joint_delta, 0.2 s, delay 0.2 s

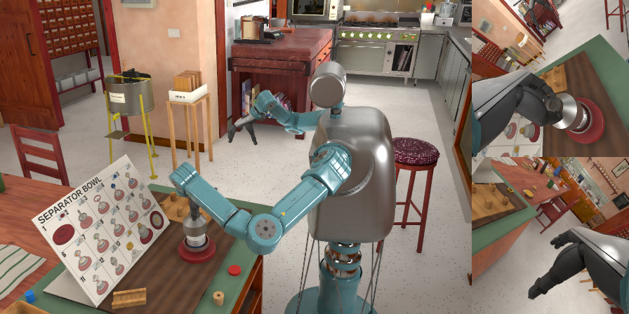R joints 63 43 -34 128 47 -109 52, 487 -220 1011, 0 0 -100, 100 0 0, 96, tips 15 -12 123, 21 106 124, 4 106 125. L joints 58 56 -27 93 95 -90 -45, 503 319 973, 1 0 -100, -34 94 0, 32, tips 14 -22 124, 22 -69 126, 4 -69 125. Torso joints 261. Base. Camera 54 1303 1697, 26 -86 -44, -96 -29 -1

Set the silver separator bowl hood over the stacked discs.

L466500499495494525479485t501480495i499513497m501507498 B500500500
